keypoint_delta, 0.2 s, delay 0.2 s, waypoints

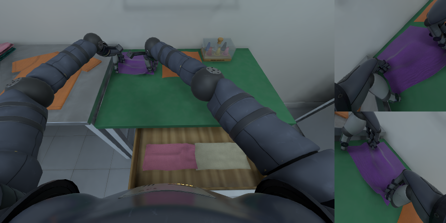R -106 489 610, 0 100 2, -31 -2 95, 0, tips 15 32 123, 21 46 124, 5 46 125, -13 47 122, -28 49 109. L -283 484 635, 0 100 1, -16 1 -99, 84, tips 15 3 124, 21 -96 126, 4 -96 125, -12 -97 121, -28 -95 107. Base. Head 0 57. Camera 1264, 0 84 54, 100 0 0

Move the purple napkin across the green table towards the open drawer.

R500503502500500497500500497t505538481i497480489m500490494r500501500l500501500 L500486501499500495501500504t500500500i500500500m500500501r500500500l500500500 B501500500
